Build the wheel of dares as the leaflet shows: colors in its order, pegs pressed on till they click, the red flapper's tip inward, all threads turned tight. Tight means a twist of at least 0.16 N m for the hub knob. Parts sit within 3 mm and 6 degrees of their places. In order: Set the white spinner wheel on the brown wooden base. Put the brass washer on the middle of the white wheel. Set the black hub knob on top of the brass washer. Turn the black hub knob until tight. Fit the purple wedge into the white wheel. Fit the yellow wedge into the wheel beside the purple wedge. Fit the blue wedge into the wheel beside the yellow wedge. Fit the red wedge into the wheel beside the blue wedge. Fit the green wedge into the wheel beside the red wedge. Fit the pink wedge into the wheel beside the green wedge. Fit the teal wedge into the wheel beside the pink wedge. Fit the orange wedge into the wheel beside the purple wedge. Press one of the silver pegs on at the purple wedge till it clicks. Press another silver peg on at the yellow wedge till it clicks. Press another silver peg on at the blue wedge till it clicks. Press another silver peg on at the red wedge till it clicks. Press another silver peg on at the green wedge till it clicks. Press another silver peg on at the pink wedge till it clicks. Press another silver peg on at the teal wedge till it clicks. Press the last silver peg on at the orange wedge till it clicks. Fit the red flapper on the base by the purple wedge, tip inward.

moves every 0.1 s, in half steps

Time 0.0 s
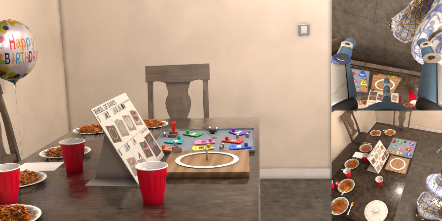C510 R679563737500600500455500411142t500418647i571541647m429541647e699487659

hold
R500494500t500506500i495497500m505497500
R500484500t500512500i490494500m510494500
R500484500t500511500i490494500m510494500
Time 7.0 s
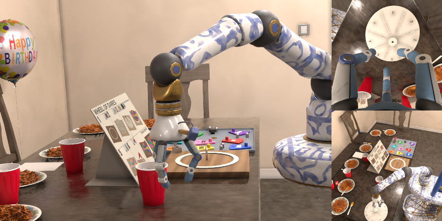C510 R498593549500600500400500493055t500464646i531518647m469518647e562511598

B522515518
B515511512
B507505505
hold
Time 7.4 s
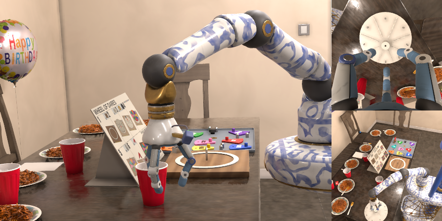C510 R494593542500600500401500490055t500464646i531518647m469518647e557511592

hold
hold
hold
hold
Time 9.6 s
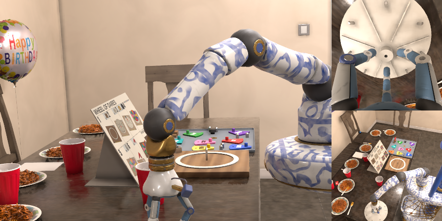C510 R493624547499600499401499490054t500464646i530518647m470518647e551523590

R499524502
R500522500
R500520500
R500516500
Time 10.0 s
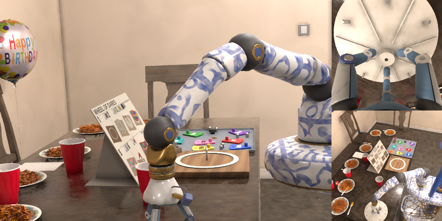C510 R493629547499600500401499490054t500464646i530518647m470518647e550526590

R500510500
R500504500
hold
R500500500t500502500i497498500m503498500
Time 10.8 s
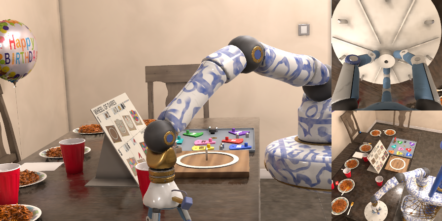C510 R492631547499600500401499490036t500474647i522513647m477514647e550527590

Rt500503499i494497498m507496497
Rt500510495i486492493m517490492
Rt500513494i484490492m519489491
Rt500512495
Rt500513495i484491492m518489491
Ri483490492m519488491
Rt500513494
hold
Ri484491492m518488491
hold
hold
R500496500
Rt500514494i483491491
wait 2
R502492501
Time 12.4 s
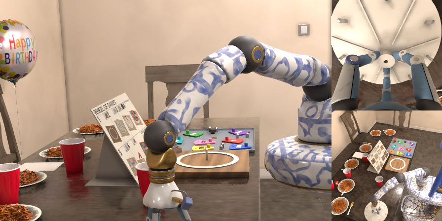C510 R492631547499600500401499489032t500475646i520511646m478513646e550527590

R502486501
R500480500
R500472500
R500454500t500515493i482489490m520487489
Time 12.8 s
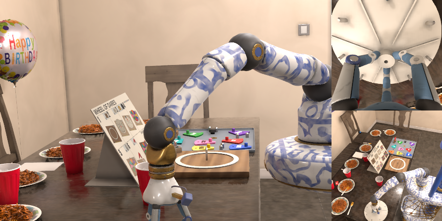C510 R492628547499600499401499490032t500475646i519511646m478512646e550525590

R503436503t500517492i480488488m522485487
R503416517t500520491i478486487m525484485
R508406535t500521490i476486485m526483484
R511406553501500498500m527484484
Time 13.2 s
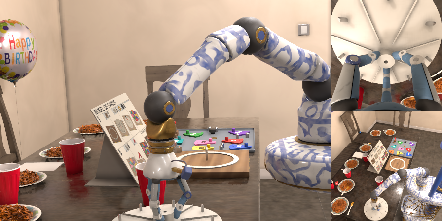C510 R493612551499600499401499490032t500475646i519511646m478512646e554513594

R512416565i477486486
R513428563
R511442553
R506464529
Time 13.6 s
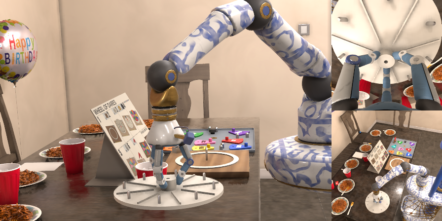C510 R496597563499600499401499490031t500475646i519511646m478512646e559499603

R501486512
Ri478485487m526484485
hold
hold
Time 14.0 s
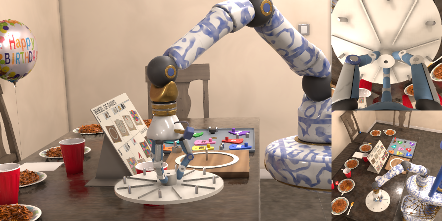C510 R496596564500600500401500490031t500475646i519511646m479512646e559498604

hold
R505496527
R510496555t500520491i478486487m524484485
R514496584
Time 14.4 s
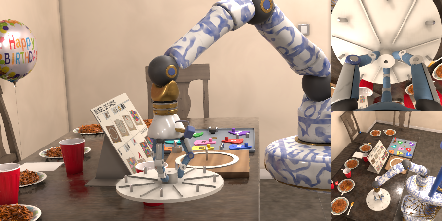C510 R497596570500600500401500490031t500475646i519511646m479512646e560496607

R515496602
R518496618
R520496628503498499500
R521496631
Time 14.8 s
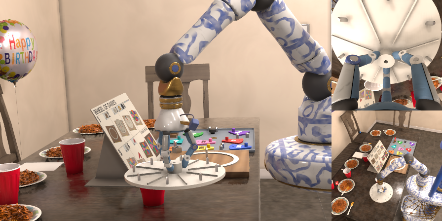C510 R501596594500600500401500489031t500475646i519511646m479512646e565487619

R519496630
R519496632i479486488m524484486
R519496630
R519496630
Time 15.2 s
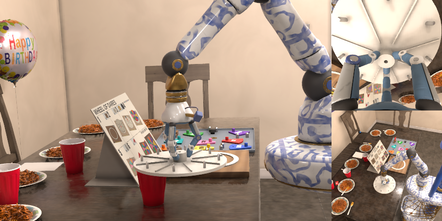C510 R506596622500600500401500489031t500475646i519511646m479512646e569482631

R519496630
R519496630502498501500
R519498630
R519496630
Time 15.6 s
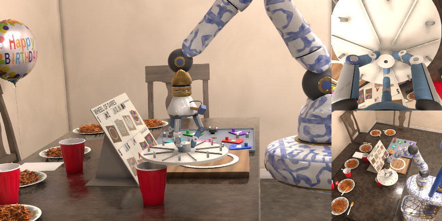C510 R511596650499600500401499488031t500475646i519511646m479512646e572480641

R518496627t500519491i480486488m523484486
R519496630
R521498631
R519496630
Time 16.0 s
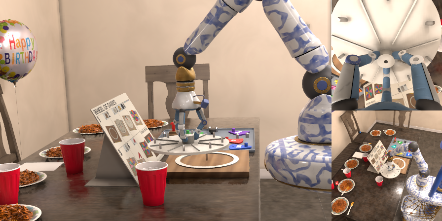C510 R515596678500600500401500488032t500475646i519511646m478512646e573481652

R518496627503498499500
R519496630
R521498631
R519496632
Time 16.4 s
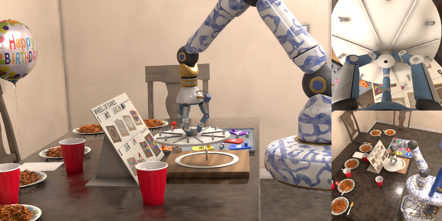C510 R520596706500600500401500487032t500475646i519511646m478511646e571485664

R518498627
R519510621
R518526610
R513540587
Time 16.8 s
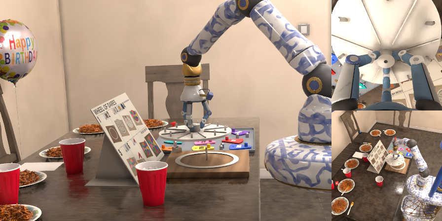C510 R525599732501600500401501487032t500475646i519511646m478511646e569493678

R507548565501500503500
R504546539
R502538521502500501500
R501520507
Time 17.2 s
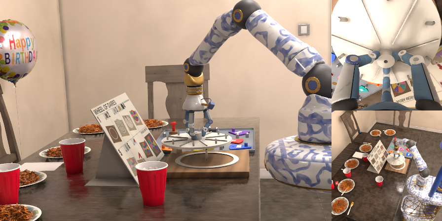C510 R526609742500600500401500487032t500475646i519511646m478511646e567501687

hold
hold
R499496497
Rt499520491i480485488
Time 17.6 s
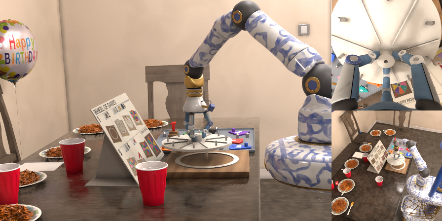C510 R526610742500600501401500487032t500475646i519511646m478511646e567502687

hold
hold
R498496499
hold
hold
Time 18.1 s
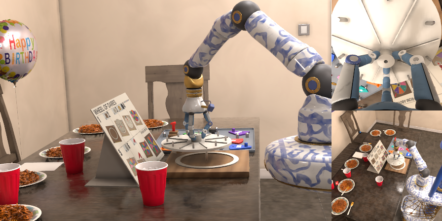C510 R526610742500600501401500487032t500475646i519511646m478511646e566502687

hold
R510496492
R519496482
R524496476
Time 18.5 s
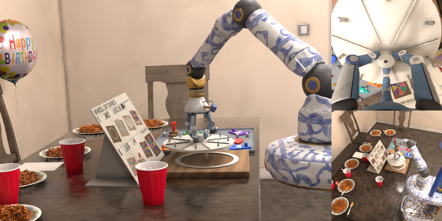C510 R528610740500600501401500487032t500475646i519511646m478511646e567500686

R523496478
R523496478
R523496480498500499500i481486488
R519500482
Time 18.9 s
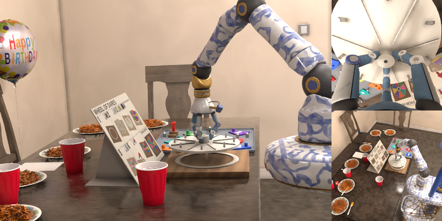C510 R533610735500600501401500486032t500475646i519511646m478511646e570496683

R515504487
R508506493
R503506497
R501506498
